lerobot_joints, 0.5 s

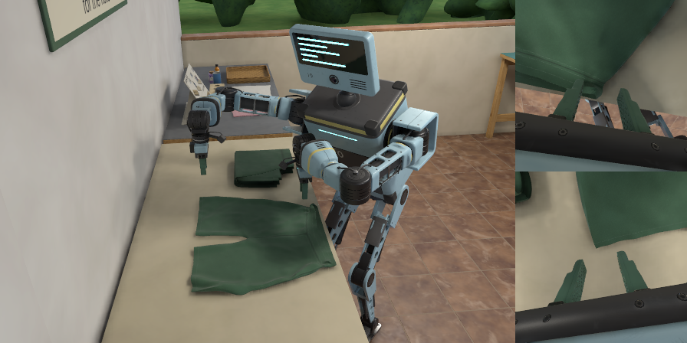R joints 135 65 -100 99 97 -93 -102, 501 -400 962, 0 0 -100, 70 72 -1, 45. L joints 110 0 -87 117 83 -96 72, 287 -66 881, 0 0 -100, -70 -71 0, 49. Torso joints 380. Base. Camera 1518 862 1764, -64 -61 -46, -68 73 -3
{"right_j1.pos": 134.9, "right_j2.pos": 65.5, "right_j3.pos": -100.3, "right_j4.pos": 99.2, "right_j5.pos": 97.0, "right_j6.pos": -93.4, "right_j7.pos": -102.5, "right_grip.pos": 41, "left_j1.pos": 109.8, "left_j2.pos": -0.1, "left_j3.pos": -87.5, "left_j4.pos": 117.0, "left_j5.pos": 83.1, "left_j6.pos": -96.3, "left_j7.pos": 72.0, "left_grip.pos": 45, "t1.pos": 379.8, "forward.pos": 0.0, "left.pos": 0.0, "turn_left.pos": 0.0}

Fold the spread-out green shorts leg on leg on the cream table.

{"right_j1.pos": 123.4, "right_j2.pos": 66.7, "right_j3.pos": -102.5, "right_j4.pos": 99.9, "right_j5.pos": 90.1, "right_j6.pos": -81.7, "right_j7.pos": -102.8, "right_grip.pos": 41, "left_j1.pos": 108.1, "left_j2.pos": -1.9, "left_j3.pos": -90.0, "left_j4.pos": 114.7, "left_j5.pos": 79.9, "left_j6.pos": -94.9, "left_j7.pos": 72.2, "left_grip.pos": 45, "t1.pos": 379.8, "forward.pos": 0.0, "left.pos": 0.0, "turn_left.pos": 0.0}
